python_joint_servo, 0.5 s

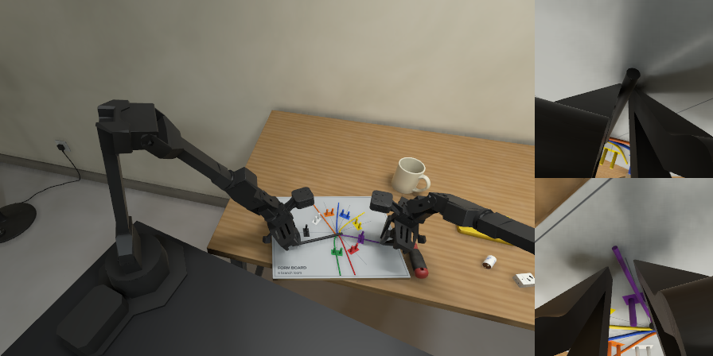R joints 45 38 78 18 50 -60, 420 -45 835, 1 35 -94, -100 -8 -4, 16. L joints 45 12 132 71 11 -70, 319 162 828, 24 -50 -83, 75 64 -16, 7. Camera -133 36 1511, 65 31 -69, 44 -90 0
right.servo_j([0.780, 0.671, 1.354, 0.315, 0.877, -1.050])
right.gripper.move(0.016)
left.servo_j([0.777, 0.206, 2.312, 1.241, 0.200, -1.227])
left.gripper.move(0.007)

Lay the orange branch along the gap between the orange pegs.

right.servo_j([0.905, 0.628, 1.302, 0.157, 0.727, -0.478])
right.gripper.move(0.040)
left.gripper.move(0.000)
